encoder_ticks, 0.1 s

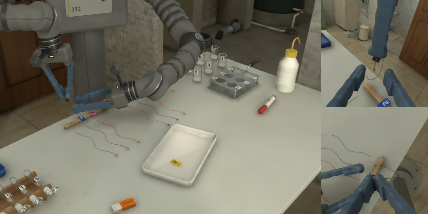R joints 90 50 -89 118 -121 99 -112, 469 -174 125, 7 13 -99, -50 -86 -15, 0. L joints 54 18 -67 77 -74 71 -99, 482 -138 87, -33 -90 -28, -94 35 0, 35. Camera 1590 -315 753, -79 33 -52, 37 93 2
3075,2620,1031,3394,675,3171,773,0,2666,2258,1286,2925,1206,2860,922,35

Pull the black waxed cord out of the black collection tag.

3075,2620,1031,3394,675,3171,773,0,2664,2236,1281,2918,1200,2842,934,35
